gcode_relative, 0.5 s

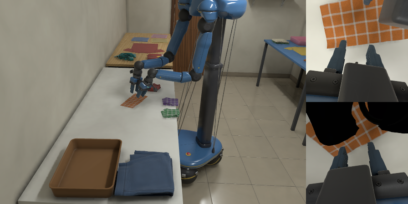R 547 -5 74, 16 -8 -98, 84 54 10, 43. L 514 94 76, 37 -25 -90, -81 -56 -17, 43. Base. Camera 825 1898 950, -20 -87 -45, -98 21 2

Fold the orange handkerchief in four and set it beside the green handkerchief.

T1 G91 G1 X23.5 Y5.3 Z-10.5 A2.2 B6.0 C12.7 S43.4
T2 G91 G1 X-2.4 Y-20.0 Z-8.6 A-2.5 B6.2 C11.0 S43.4
